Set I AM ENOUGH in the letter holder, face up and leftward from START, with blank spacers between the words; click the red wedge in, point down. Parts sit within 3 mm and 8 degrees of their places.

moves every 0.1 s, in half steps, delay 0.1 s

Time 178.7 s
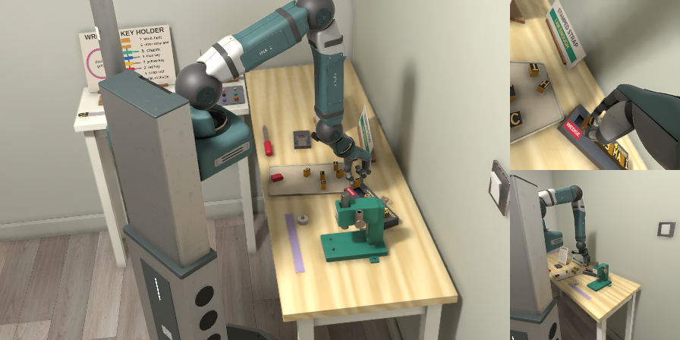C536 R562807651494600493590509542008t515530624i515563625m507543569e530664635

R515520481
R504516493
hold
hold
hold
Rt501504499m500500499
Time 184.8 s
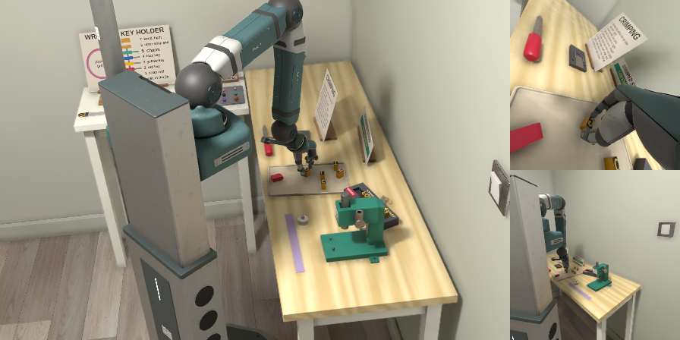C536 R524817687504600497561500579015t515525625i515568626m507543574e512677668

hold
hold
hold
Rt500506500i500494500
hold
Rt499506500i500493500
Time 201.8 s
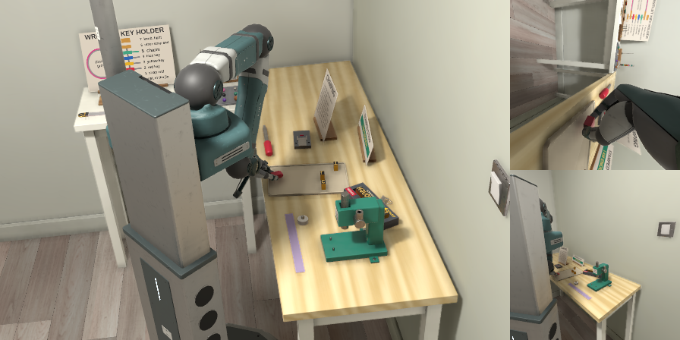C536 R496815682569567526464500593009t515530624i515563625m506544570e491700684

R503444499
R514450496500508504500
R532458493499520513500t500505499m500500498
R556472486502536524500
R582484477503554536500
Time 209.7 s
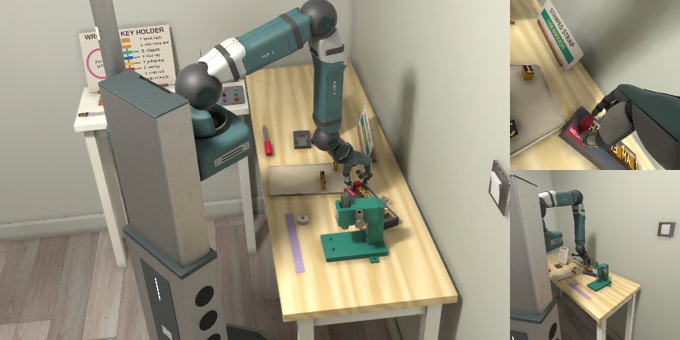C536 R560809656500600500591500541023t515521624i515573625m506544572e531668638

R500434500
R500414500
R500414500
R500426500
R500452500m500499500
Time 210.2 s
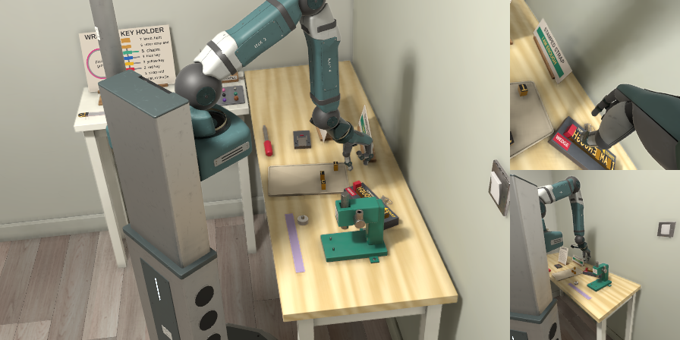C536 R561789656501600500591500541023t515521624i515573625m506544574e523650635

R500478500
hold
hold
hold
hold
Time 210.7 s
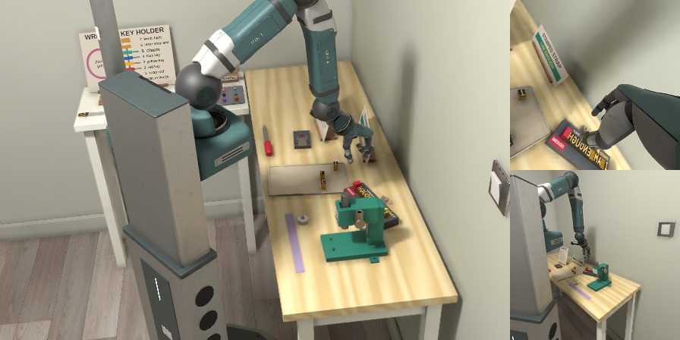C536 R560787656500600500591500541022t515521624i515573625m506543574e521647634

hold
hold
hold
hold
hold
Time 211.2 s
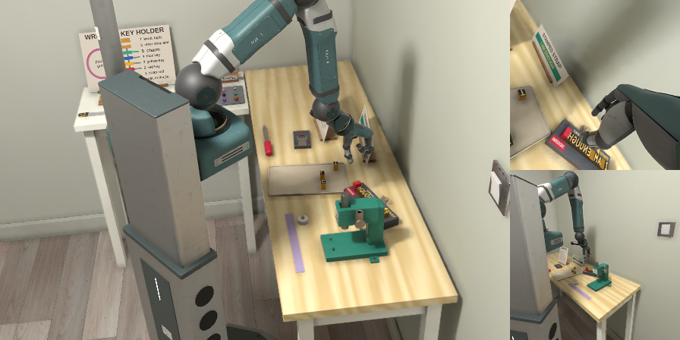C536 R560787656500600500591500541022t515521624i515573625m506543574e521647634

done
